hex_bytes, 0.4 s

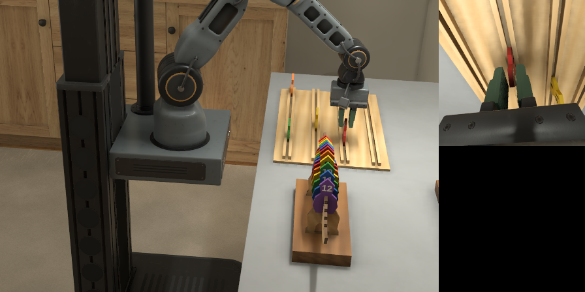R 357 809 1736, 0 100 1, -99 0 12, 15. Base. Camera 888, 1 46 89, 100 -2 0

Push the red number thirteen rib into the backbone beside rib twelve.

7FF80180681680E801FF6800800800
